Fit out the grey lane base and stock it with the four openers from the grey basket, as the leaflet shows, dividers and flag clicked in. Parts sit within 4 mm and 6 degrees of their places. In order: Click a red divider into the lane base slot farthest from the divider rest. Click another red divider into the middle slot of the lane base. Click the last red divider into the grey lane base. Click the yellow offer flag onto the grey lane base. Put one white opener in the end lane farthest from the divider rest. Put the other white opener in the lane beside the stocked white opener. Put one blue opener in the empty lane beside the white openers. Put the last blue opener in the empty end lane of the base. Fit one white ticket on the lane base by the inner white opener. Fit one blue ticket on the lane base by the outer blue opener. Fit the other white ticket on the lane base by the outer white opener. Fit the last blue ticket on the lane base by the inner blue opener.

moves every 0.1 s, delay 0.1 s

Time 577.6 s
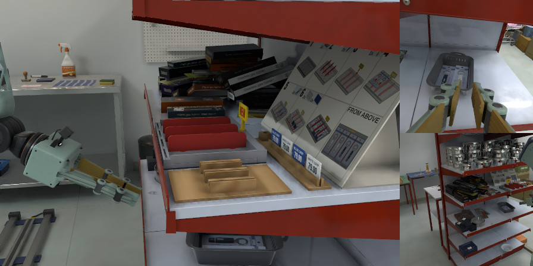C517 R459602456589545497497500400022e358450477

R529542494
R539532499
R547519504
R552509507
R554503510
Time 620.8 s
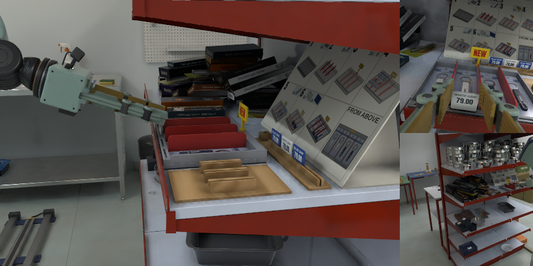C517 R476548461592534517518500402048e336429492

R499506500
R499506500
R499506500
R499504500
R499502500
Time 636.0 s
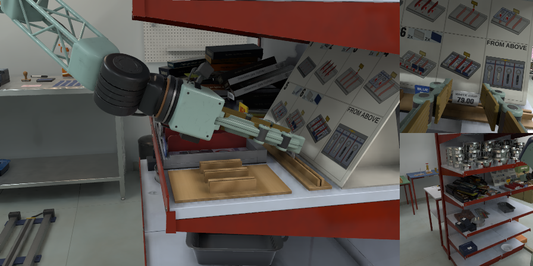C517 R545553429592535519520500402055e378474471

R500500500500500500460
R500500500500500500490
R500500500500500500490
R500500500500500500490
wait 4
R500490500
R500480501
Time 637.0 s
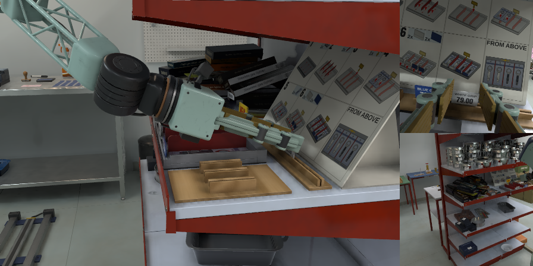C517 R546552429592534519520500402048e378474471

R495474502
R489474502
R477481503
R466491505
R460496505
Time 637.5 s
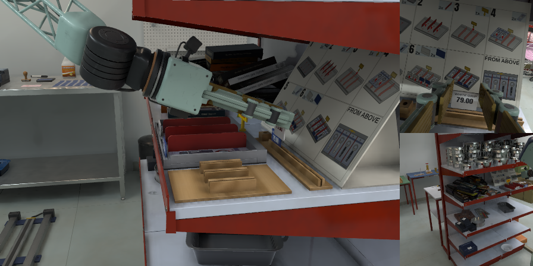C517 R538541430592534518519499402048e372465474

R457498505
R454499511
R453500519
R457500528
R461501534
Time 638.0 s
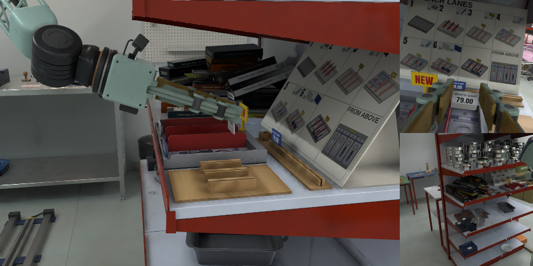C517 R513539436593533517518499402048e356448478

R464500538
R464500539501499502500
R464500540
R464500540
R464500540
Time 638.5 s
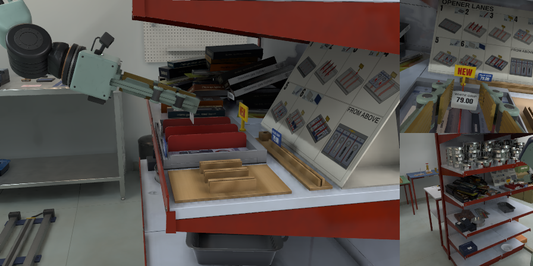C517 R492539457593533516517499401048e342433491

R465501539
R468500534
R473502530
R481509523
R488517515
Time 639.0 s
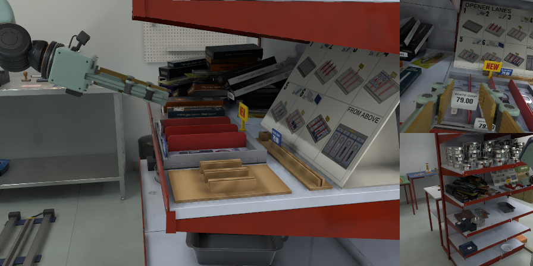C517 R475540475593534516517500401048e330423502

R495520506
R498518501
R500511500500499501500
R500503500
hold
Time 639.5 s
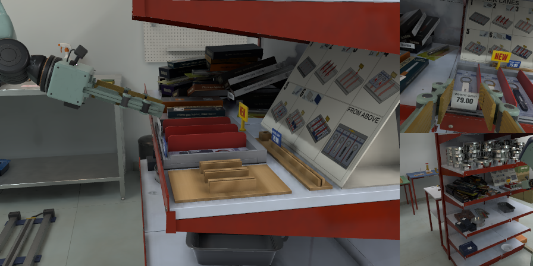C517 R472548478592534518519500402048e333425501

hold
R501501500
R501503500
R500505500
R499505500
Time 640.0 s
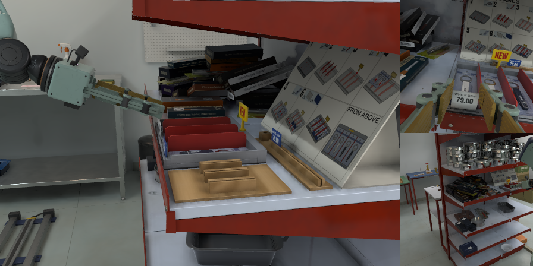C517 R473549478592535518519500402048e333425501

R499506500
R499507500
R499506500
R499504500
hold
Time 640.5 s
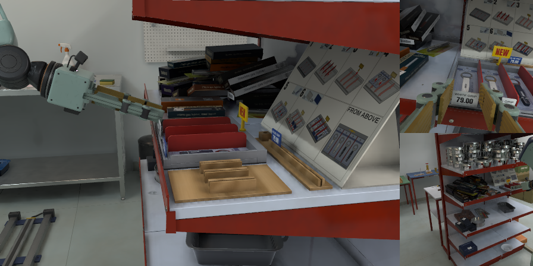C517 R472552478592534518519500402048e335427499

hold
R500500500500500500510
R500500500500500500507
hold
R500500500
hold
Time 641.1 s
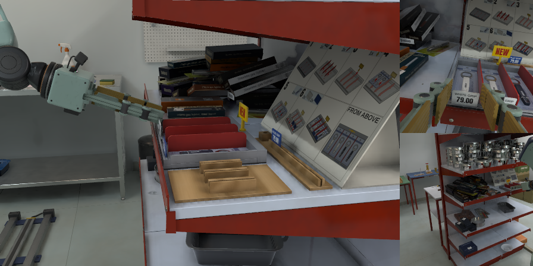C517 R472552478592534518519500402055e336427499

hold
R500495500
R500485500
R503481497
R510485490502499501500
R518492483504498501500
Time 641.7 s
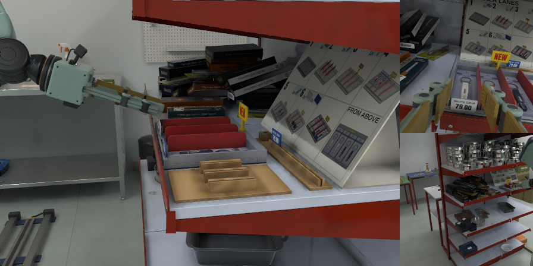C517 R473546477592534518519500402055e333425501

R521497480505497501500
R526499476505497501500
R533499469506497501500
R537500465508496501500
R539500463508496500500
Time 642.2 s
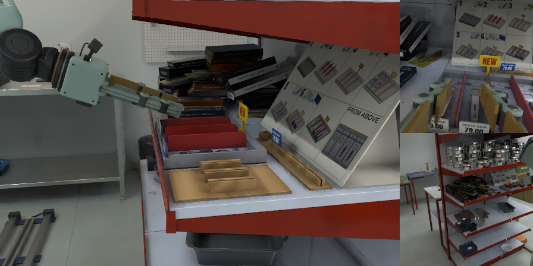C517 R486544465590536526524510403055e340432491

R539499463508497500500
R539499463508497500500
R540500464508497499500
R540500464508497499500
R544500473507498499500
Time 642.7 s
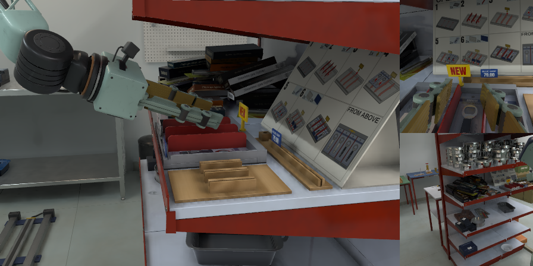C517 R508544445584536540532526409055e357452473

R549501486506500498500
R551501501504501497500
R548502513
R539501516
R528501513
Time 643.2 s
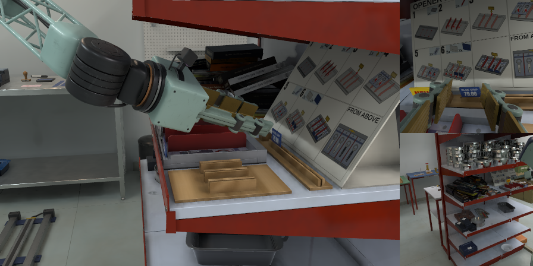C517 R533545439581534548536535413055e375476464

R516500507
R507500504
hold
hold
hold
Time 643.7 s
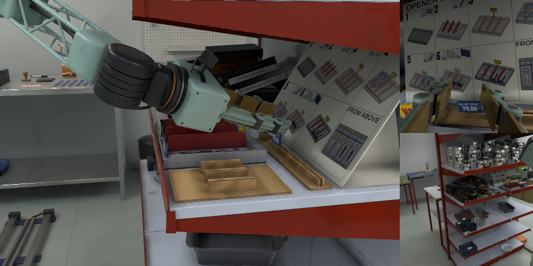C517 R541546443583532546535534413055e379479467

R505509500501501497500
R508518500502502495500
R508518501
R503509501
R501506500
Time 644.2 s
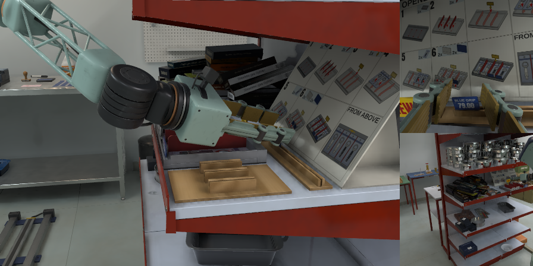C517 R544551443585527545535534413055e381483466

R501507499
R501504497
R501501493
R500499491496502500500
R500497492492504499500
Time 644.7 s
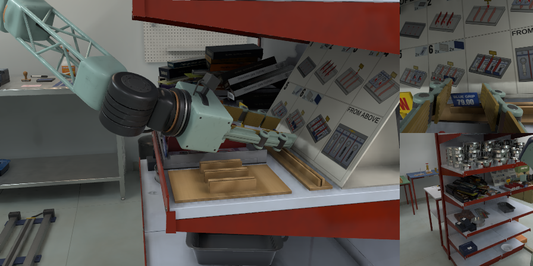C517 R544554442585527545535534413055e382485465

R500496498490505499500
R499500501489506500500
R498500502488506500500
R498499502488507500500
R499500502488507499500
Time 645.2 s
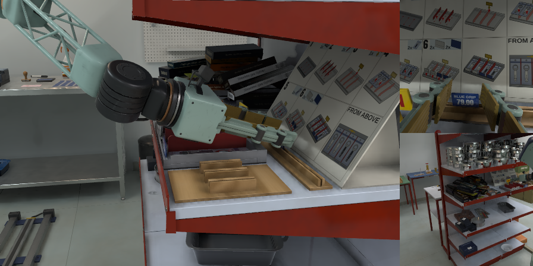C517 R544553440589532532528516405055e379475471

R498500504489506499500
R498501502492504500500
R499501502496502501500
hold
hold
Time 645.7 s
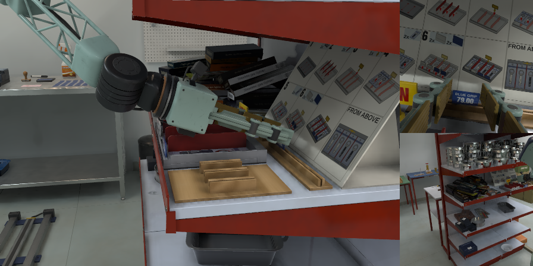C517 R543553441592534519520500402055e376467478

hold
R500500500500500500460
R500500500500500500460
R500500500500500500460
hold
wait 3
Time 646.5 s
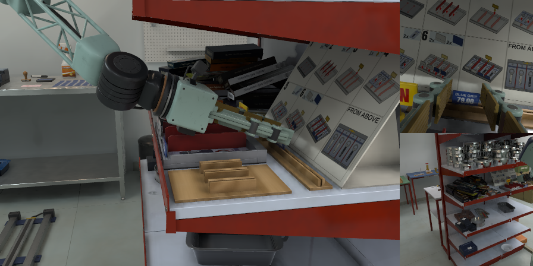C517 R543553441592534519520500402055e376467478

R500500500500500500460
R500500500500500500490
R500500500500500500490
R500500500500500500490
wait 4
R500491500
R499480500
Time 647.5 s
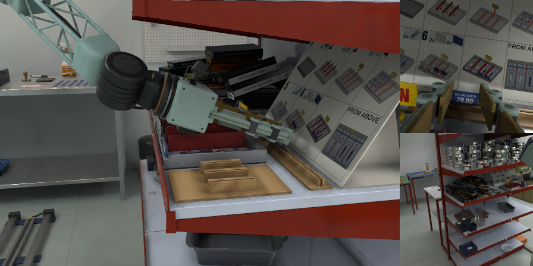C517 R543552441592534519520500402048e376467478

R495474499
R491474496
R480481491
R469490488
R462496488
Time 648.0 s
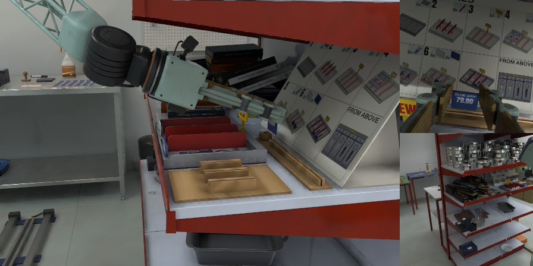C517 R536541439592534518519500402048e370460479

R459499491
R454499495
R450500500500499502500
R449499506
R450500511
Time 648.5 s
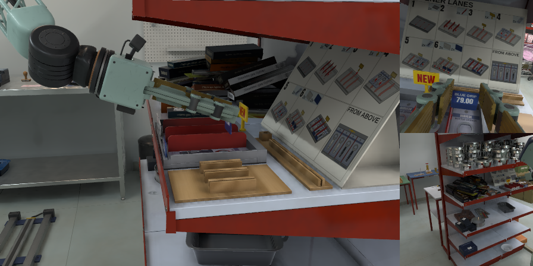C517 R511539436593533517518499402048e355448479

R451500514
R451500514
R456500513501498502500
R463502511
R474510507
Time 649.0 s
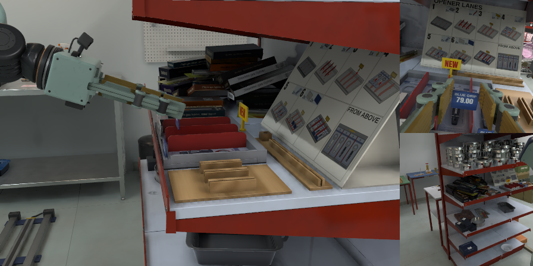C517 R485539442593533516517500402048e339434484

R483516504
R493520503
R498518501
R501511500500500500500
hold
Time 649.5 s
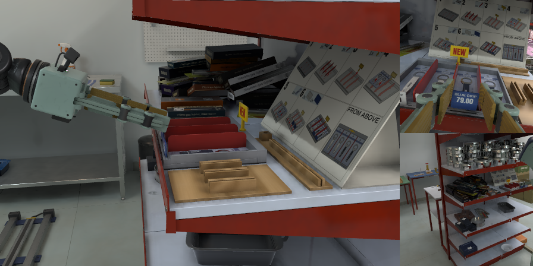C517 R479548444592534518519500402048e337434482

hold
hold
R500501500
R500503499
R500504499
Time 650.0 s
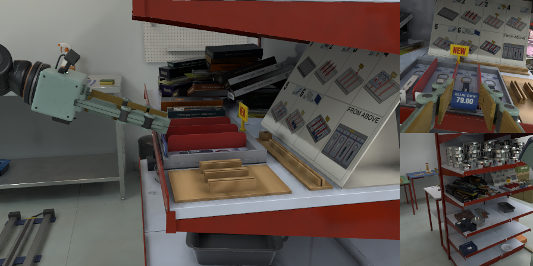C517 R479548444592534518519500402048e338434482

R500505500
R499506500
R499506500
R499505500
R499504500
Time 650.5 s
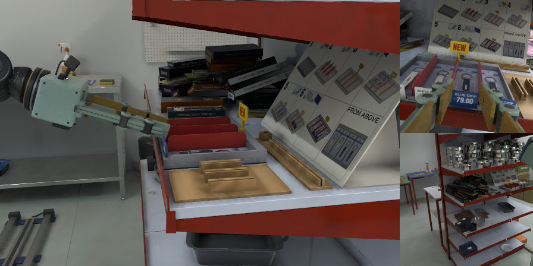C517 R479551444592534518519500402048e339436481

hold
R499501500500500501500
hold
hold
R500500500500500500500
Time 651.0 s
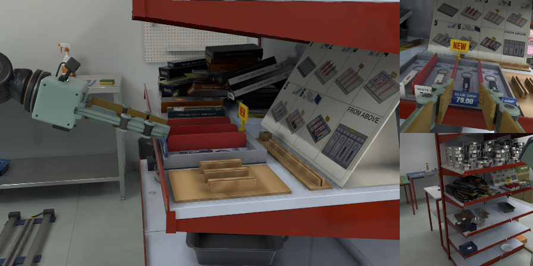C517 R479552444592534517518500402048e339436481

hold
hold
hold
R500500500500500500510
R500500500500500500507
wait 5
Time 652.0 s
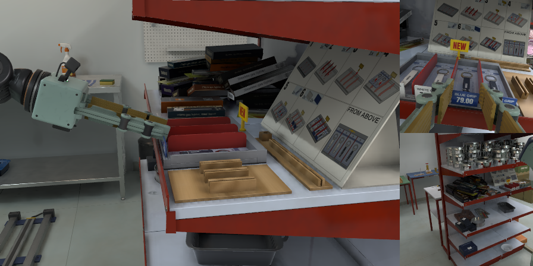C517 R479552444592534517518500402054e339436481

hold
R500497500
R499489500
R495483500500500501507
R487483500499500504500
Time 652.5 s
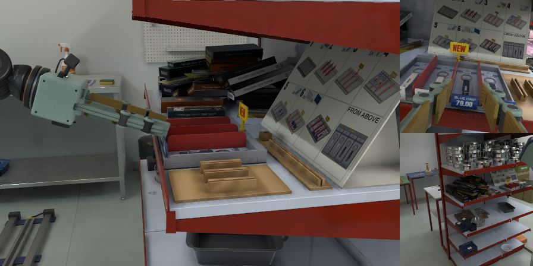C517 R478549444592534517518500402055e338435481

R479488501499500506516
R474492502499500507500
R470494503499500508513
R465494503498500510500
R464493503498499511510
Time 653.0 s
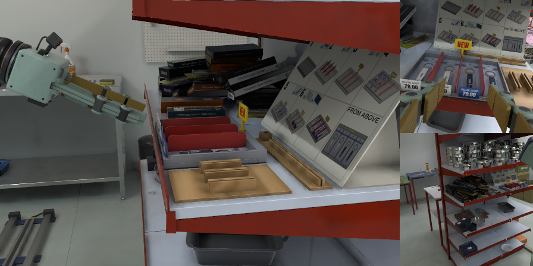C517 R465543445588545516518500402085e327427488

R472495502498499509500
R483498501499500507500
R493500501
hold
hold
